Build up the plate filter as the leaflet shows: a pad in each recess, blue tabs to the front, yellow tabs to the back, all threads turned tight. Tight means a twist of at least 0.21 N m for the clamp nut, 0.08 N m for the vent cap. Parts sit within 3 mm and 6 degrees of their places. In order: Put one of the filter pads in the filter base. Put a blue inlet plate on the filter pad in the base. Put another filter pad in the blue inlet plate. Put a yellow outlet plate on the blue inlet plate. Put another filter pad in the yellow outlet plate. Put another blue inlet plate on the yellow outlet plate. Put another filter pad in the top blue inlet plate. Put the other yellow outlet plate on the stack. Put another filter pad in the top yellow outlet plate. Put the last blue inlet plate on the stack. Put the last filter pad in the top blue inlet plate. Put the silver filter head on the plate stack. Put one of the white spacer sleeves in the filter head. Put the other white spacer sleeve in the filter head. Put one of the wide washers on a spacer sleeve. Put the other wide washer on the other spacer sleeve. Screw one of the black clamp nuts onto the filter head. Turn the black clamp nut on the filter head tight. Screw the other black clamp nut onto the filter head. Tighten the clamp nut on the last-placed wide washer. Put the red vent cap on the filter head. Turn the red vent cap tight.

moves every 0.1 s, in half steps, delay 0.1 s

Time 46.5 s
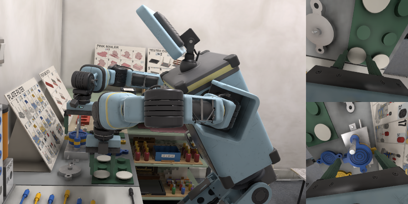C512 R436601551499600501400499493101e461550624 L466618497500600500599500514055e510543437

R511494536500538500500
R514500544500538500500
R517506547500538500500
R517510547500538500500
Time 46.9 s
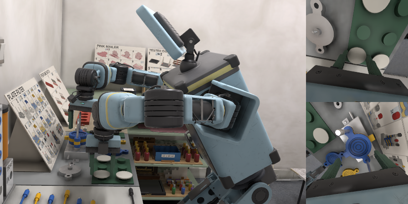C512 R437599557499600501402499518101e461548632 L466618497500600500599500514055e510543437

R518514549500538500500 L500496503
R519516548502538499500 L497486507
R521516546502538499500 L493476525
R523518545500538500500 L483472552e464474538
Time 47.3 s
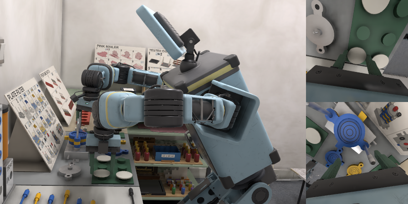C512 R441602567499600501411499545101e463549642 L466618497500600500599500514055e510543437

R524520544499538498500 L476470576e446476559
R526520543499538498500 L471466593e440480570
R528518542500538500500 L467464598e440480580
R529518541500538500500 L465462602e445478584
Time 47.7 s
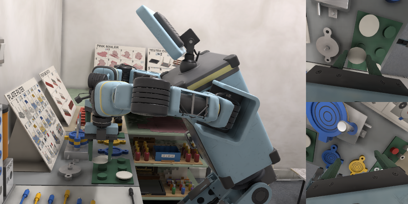C512 R447606578499600501429499571101e465551653 L461611512500600500599500515055e500538448

R532518538500538500500 L466464601e451480587
R537518535500538500500 L466466601
R539516531500538500500 L466468601
R540516525500538500500e514500527 L468472599
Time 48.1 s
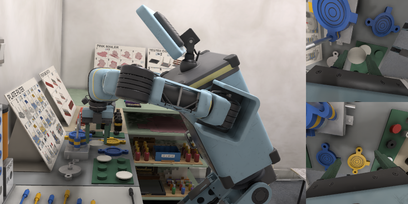C512 R453610585499600501449499586101e469553662 L455604531500600500599500515055e489534467

R539516516500538497500 L473474586
R529512509500538497500 L480478561
R517508503500530500500 L487486534
R507502500 L495494514
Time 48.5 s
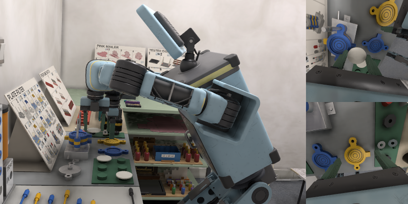C512 R461613590500600501479499598101e471554666 L448597552500600500599500515055e484533484

hold
hold
R498500501
hold
R500504500 L496500498
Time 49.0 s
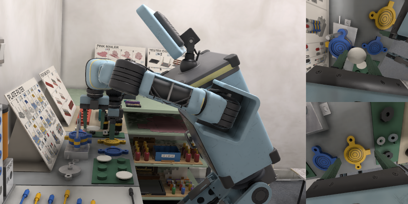C512 R462614590499600501485499599101e471554666 L447596554500600500599500515055e483533486

R500522500 L478504496
R500540500 L455510493
R500536500 L443514492
R499520498 L441512490
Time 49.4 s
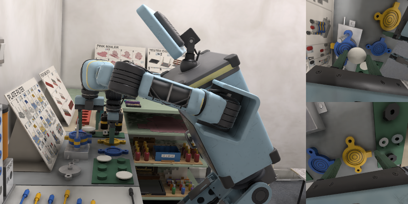C512 R462619590499600501485499599101e471556666 L441598553500600500599500515055e483534487

R500508500500502500500 L458514493
R500502500500502500479 L478518496
L492518499
L497514500
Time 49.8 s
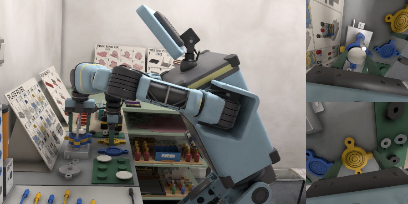C512 R462621590499600501485499599090e471558666 L433601551500600500599500515055e481538491

L500508500
hold
hold
hold
L500500500500500500510
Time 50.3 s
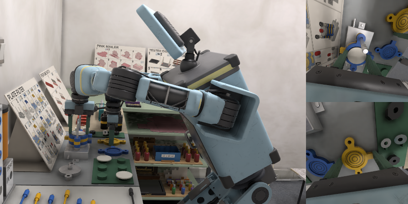C512 R462621590499600501485499599090e471558666 L433602551500600500599500515055e481539491

hold
hold
hold
R502494499 L503490500
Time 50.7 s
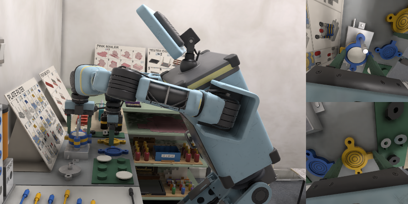C512 R462621590499600501485499599090e471558666 L433602551500600500599500515065e481539491

R500482497 L507468500
R496470491500490500500 L525462494
R493464480500476500500 L556474485
R489462468502466499500e485474469 L576492465e522470435
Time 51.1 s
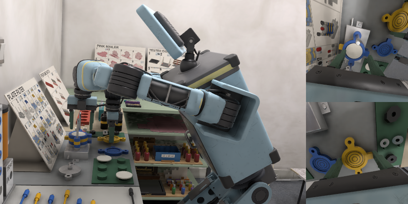C512 R462616589499600501480499598090e471556665 L437597551500600500599500514065e482536489

R486460461502462499500 L586506445
R485462459500462500500 L588516427
R485462459498462501500 L584518418
R485464459500462500500 L577516415
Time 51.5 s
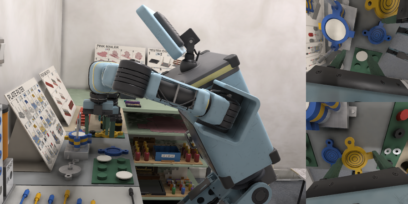C512 R459608580500600501454499589090e467552658 L455598538499600500599501514065e488532472

R484464460500462500500 L575516412
R484464460500462500500 L571518410e559506411
R482464461500462500500 L568518407e567506415
R482464461500462500500 L567520408e576512413
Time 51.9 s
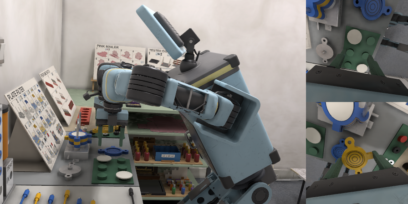C512 R456600572500600501431499572090e464548649 L471602519499600501599501514065e499533452

R480464462500464500500 L564528407
R479464461500462500500 L552536421
R478466462500462500500 L538544443
R476466463498462501500 L521538468
